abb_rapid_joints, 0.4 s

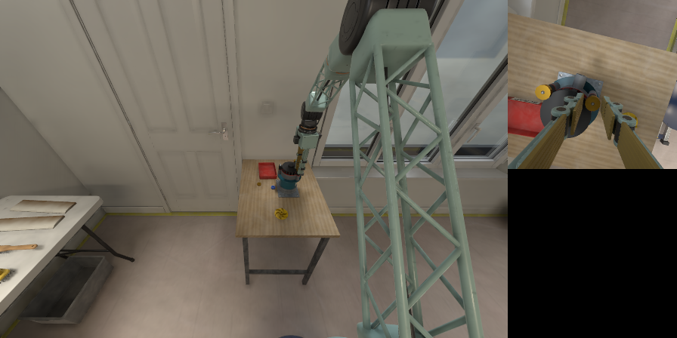R joints 4 43 92 0 45 81, 867 -60 219, 0 0 -100, -100 -9 0, 37. Torso joints 147. Base. Camera 66 210 830, 79 0 -61, 0 -100 0
MoveAbsJ [4.1,43.1,92.2,0.0,44.8,81.0], vmax, fine, tool0;
g_MoveTo 37.0;
Set_torso [147.4];
Set_base [0.0,0.0,0.0];

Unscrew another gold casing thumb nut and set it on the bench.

MoveAbsJ [4.1,43.1,92.2,0.0,44.9,101.9], vmax, fine, tool0;
g_MoveTo 18.1;
Set_base [0.1,-0.2,0.0];
